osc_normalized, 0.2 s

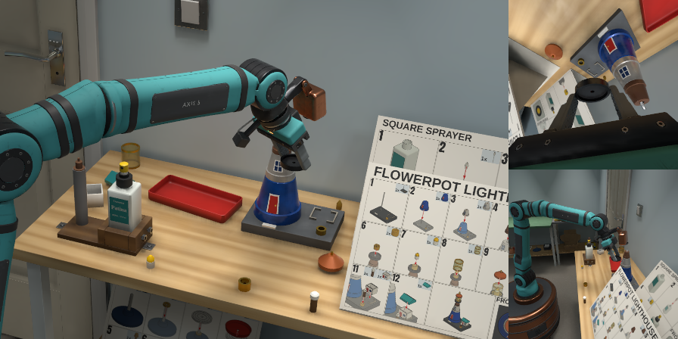R 824 -188 225, 48 -13 -87, 25 97 0, 57. Camera -545 -969 1069, 73 47 -49, 56 -82 5

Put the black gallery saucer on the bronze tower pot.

[0.148, 0.154, 0.199, 0.000, 0.000, 0.000, 0.15]
